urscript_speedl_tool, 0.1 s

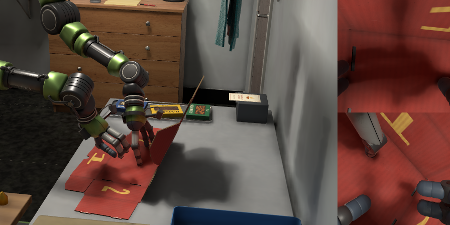R -115 647 1224, 64 76 -8, 48 -48 -73, 47, tips 0 -33 130, 12 32 130, -12 32 130. L -51 686 1334, 24 97 -3, -21 3 -98, 106, tips 0 62 146, 12 -60 147, -12 -62 146. Camera 1486, 1 38 92, 100 -3 0

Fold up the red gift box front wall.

speedl(in_tool([0.003, -0.053, -0.068, 0.25, 0.20, -0.60]), a=5) # right
rq_move(160) # right
set_thumb([0.000, 0.000, 0.000]) # right
set_index([0.000, 0.000, 0.000]) # right
set_middle([0.000, 0.000, 0.000]) # right
speedl(in_tool([0.000, 0.000, 0.000, 0.00, 0.00, 0.00]), a=5) # left
rq_move(70) # left
set_thumb([0.000, 0.000, 0.000]) # left
set_index([0.000, 0.000, 0.000]) # left
set_middle([0.000, 0.000, 0.000]) # left
